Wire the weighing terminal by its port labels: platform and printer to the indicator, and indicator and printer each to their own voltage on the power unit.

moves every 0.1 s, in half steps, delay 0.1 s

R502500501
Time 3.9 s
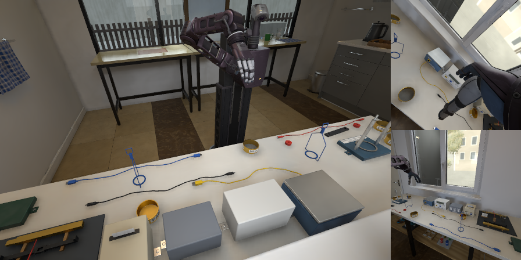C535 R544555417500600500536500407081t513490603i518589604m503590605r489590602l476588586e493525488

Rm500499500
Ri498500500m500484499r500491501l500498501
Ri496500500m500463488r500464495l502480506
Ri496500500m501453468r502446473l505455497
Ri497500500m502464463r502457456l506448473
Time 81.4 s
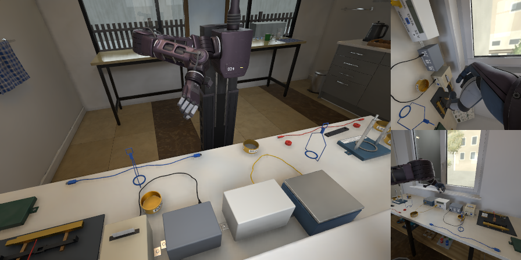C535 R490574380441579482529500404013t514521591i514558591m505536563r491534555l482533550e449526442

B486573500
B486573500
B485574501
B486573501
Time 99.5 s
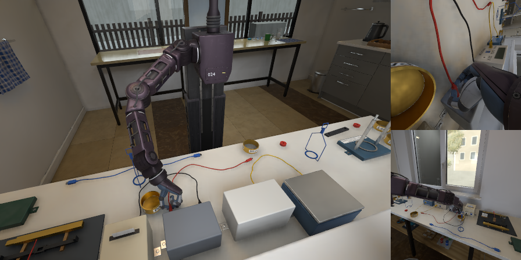C535 R475644333495576435593528526004t514525590i516546591m506537556r491535550l482534545e443568409

R503498495l500501499
R503498495500500500500r500500499l500500499
hold
Rt500504498i501493497m500500499
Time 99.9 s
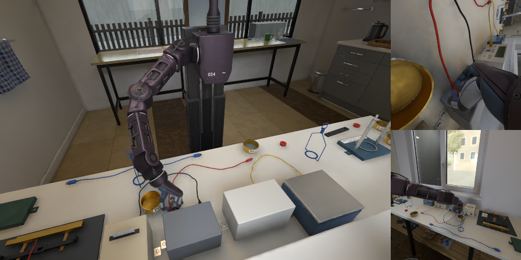C535 R476644332495576436592528526003t515526590i516546591m506537554r491536548l482535543e445569408

Rt500506497i502492496r500501499
Rt500507497i502491496
Rt500508496i502490494
Rt499505498i498494497
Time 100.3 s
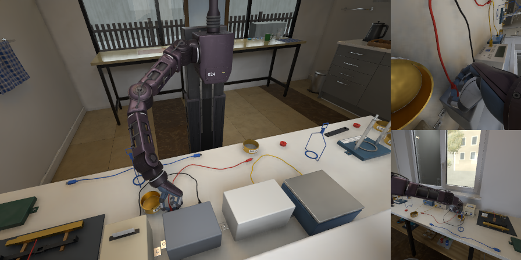C535 R475644332495576436593528526003t515526590i519545592m506537553r491536547l482535543e445569408

Rt500506497i499494496m500501500
Rt501507497i502491495
Rt501512494i503487491r500500501
Rt500511494i500488492
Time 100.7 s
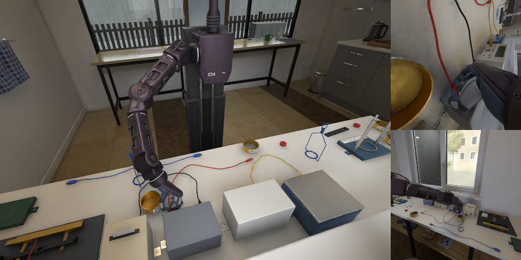C535 R475644332495576436593528526003t515526591i518545592m506538553r491536547l482535543e445569408

R503496502i500489492r500500499
R503496500t501514493i502486490r500500499
Rt502516491i503484488
R501496498t502518490i504482486
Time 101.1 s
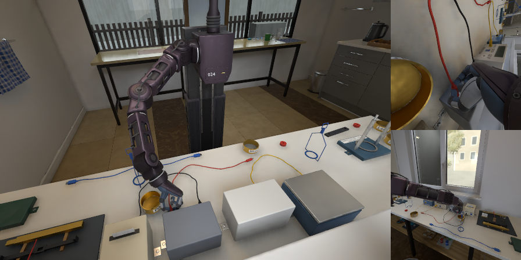C535 R476643332495576436593528526003t514526591i516546592m506538553r492536547l482535543e445569408

Rt502520488i504481484
R502496497t503522486i505479482
R503498495
R505498493
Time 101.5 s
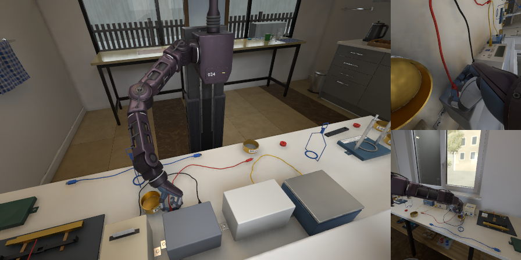C535 R476643331495577436593528526003t514526591i516546592m506538553r492536547l482535543e446569408

R503496492
R501496491
R503496492
hold
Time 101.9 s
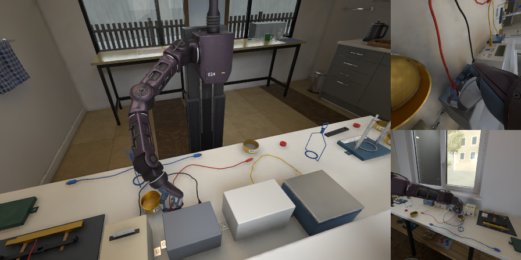C535 R476643331495577436592528526003t516527591i516546592m506538553r492536547l482535543e447569407

hold
R501496498t500516491i503484488
R500496503t500505498i501495497
R500496503500500500500t500499500i500501500
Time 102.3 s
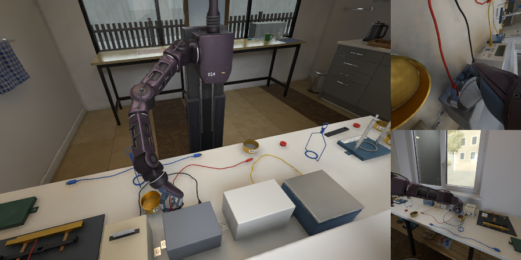C535 R476643331495576436593528526003t516526591i516546592m506538553r492536547l482535543e447569407

R499498504t500496500i499503500
R498498506t500494501i499507500
R499500509t498491500i498513499m500499504r500500501l501498502
R496502517t499497499i499510499m500500505r500498505l500499505e489492502
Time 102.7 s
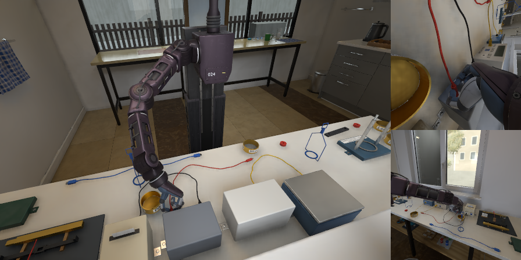C535 R476643331495577436593528526008t516523591i515549592m506538553r492536547l482535543e446569407

R492504521t499501499i500505499m500500505r500499504l500499504
R494502515m499500505r500498505
Rt499502500i500499500r500499504l500500501
Rm500499503r500499504l500500501
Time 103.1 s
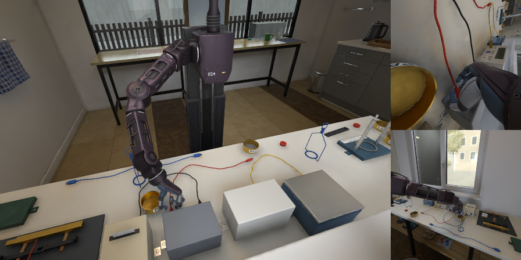C535 R474644334495576436593528526015t515520590i515558591m506538559r492535551l482533547e443567409

Rm500499502r500500502
Rt500503500i500496500r500500501l501500503
R502498504500502500500t500503499i500497499l501500502
R504498505t500504500i500496500
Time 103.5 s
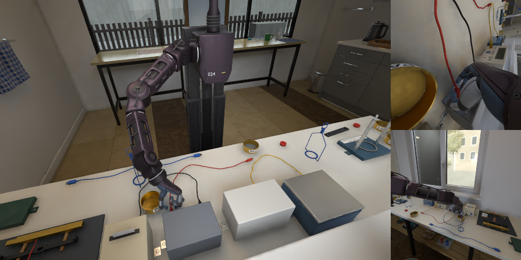C535 R475644334495577436593528526010t514523590i514555591m505536562r492534555l482533550e443567409

Ri500495500
R502496501502500501500t500502501
Rt500502500i500495500
Rt500502500i500495500
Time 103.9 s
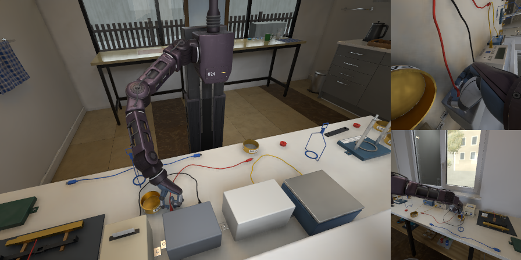C535 R475644334494577436593528525005t514526591i515551592m505536562r492534555l482533550e443567409

Rt500503500i500495500
Rt500498500i500495500
Rt500497500i501495500
Rt500501499i500498499
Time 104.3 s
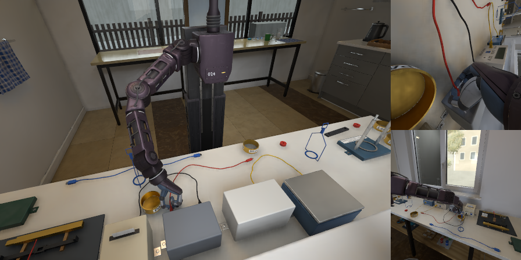C535 R475644334494577437593528526002t514527591i516546592m505536562r492534555l482533550e443567409

Rt501508497i501495496m500500499r500500499l500500499
Rt502512495i502492494m500500497r500500497l500500498
Rt502513494i503490493
Rm500500497l501500498
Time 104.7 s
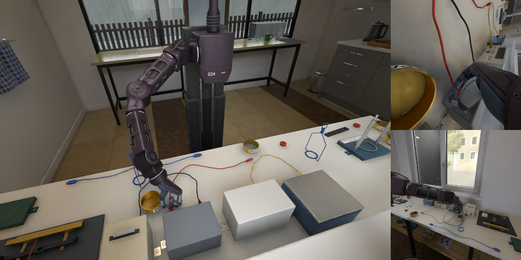C535 R475644334494577437593528526000t515530589i516544591m505536560r492534554l482533548e443567409

R504498498t501508497i502493496m500500497r500500498l501500498
R505498493t500505498i501495498r500500498
R505498489m500500497r500500498l500500498
R505498486t500507498i501494497r500500498l500500498
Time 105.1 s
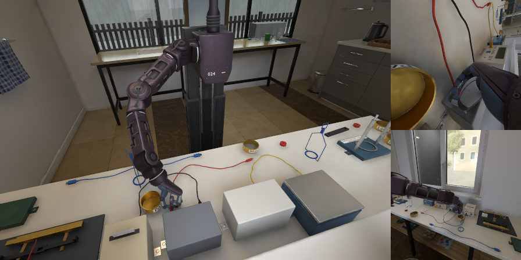C535 R475644334495577437593528526000t515530589i516544591m505536557r492534551l483533546e444568408

R505500482t500508497i501492496m500500498r500500498
R507500480t501509496i502491495m500500498r500501498l500501498
R509500480t501510495i502490494
R509498480t500511495i500490494m500501498r500501499
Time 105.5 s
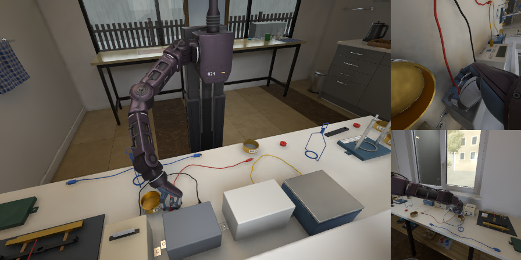C535 R475645332494577437593528526000t516531588i517543590m505537554r492534549l482534544e447569407

Rr500501499l500501499
hold
hold
R505496493t500509497i501492496m500500501
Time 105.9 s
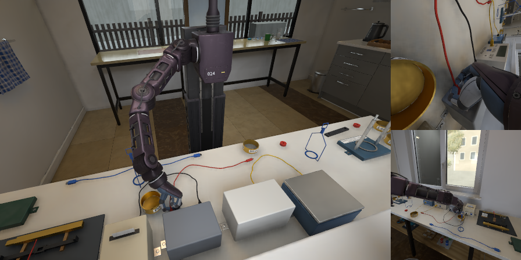C535 R475645332495577437593528526000t516531588i517543589m505537553r492535548l482535543e448570407

R502498504500502500500t499502500i499500500m500499504r499500503l501499502
R502500504t498493503i499511502m500501506r500499507l501499504
R502496504502500501500t498490503i498515502m500499508r500499506l501498506
R501476508t498490502i498514501l500499505
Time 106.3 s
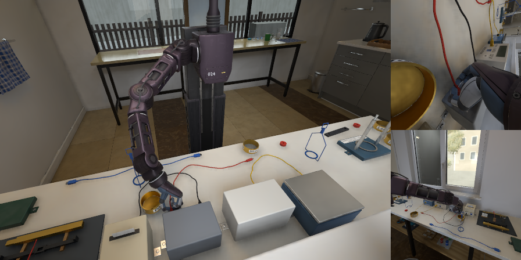C535 R475645332494577437593528526003t515528590i516549591m505537557r492534552l483534546e446569408

R497456518503504500500t499494500i499507500r500500502
R494456525514520498500t500499499i500502500
R496462527524534497500l500500501
R498468528530540496500t500501500i500499500e489444495
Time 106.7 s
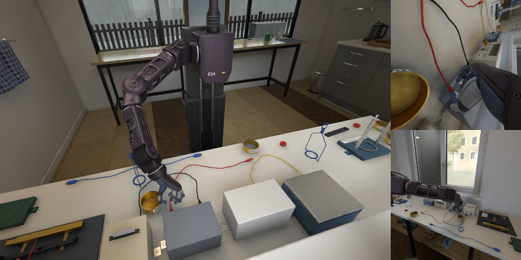C535 R474638336489582443595525518014t514520590i514559591m505536562r492534555l482533550e441562409

R500472532529542494500
R502480538520546489500
R507488546510546485500
R509492543507544476500
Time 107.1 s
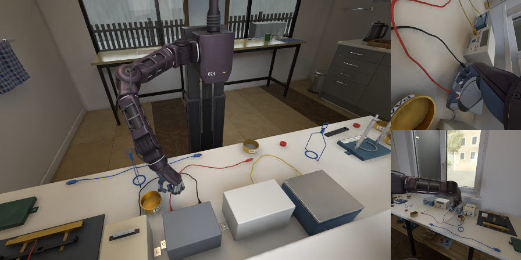C535 R474633345479591464598517487013t514521590i514558591m505536562r492534555l482533550e436549409

R511496537507542469500
R510500534509538467500
R510502534511536466500
R512502535515536464500
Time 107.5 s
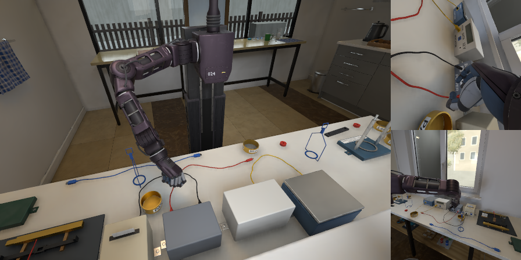C535 R476633352491596473593499463013t514521590i514558591m505536562r492534555l482533550e431549413

R513504536519536467500
R513506536523534467500
R512506535526530470500
R510506534532530471500
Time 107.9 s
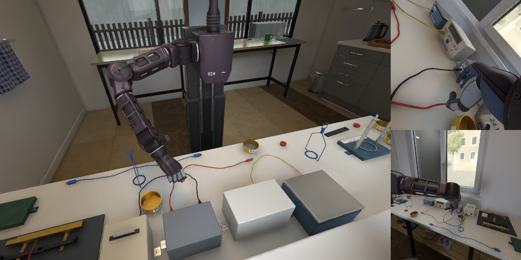C535 R479635360512599491576485436013t514521590i514558591m505536562r492534555l482533550e425553420

R511504532533530474500
R514506529534530475500
R513506531536530477500
R511508532533532477500e491510513
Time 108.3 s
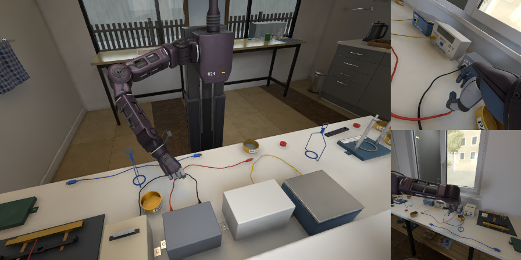C535 R481636367529595509559490420013t514521590i514558591m505536562r492534555l482533550e424554421

R510508534528532478500e486512520
R509506529521530481500e487516522
R510502524516524484500e489512519
R507502515509514491500
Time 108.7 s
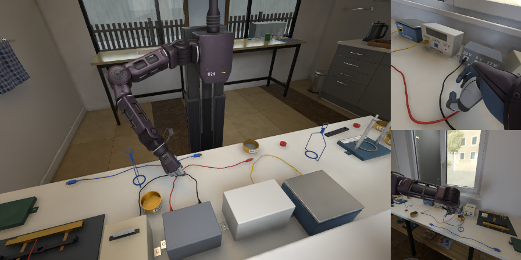C535 R483637373546587518538499408013t514521590i514558591m505536562r492534555l482533550e422556424

hold
R502498501
hold
B500501500
B500507500
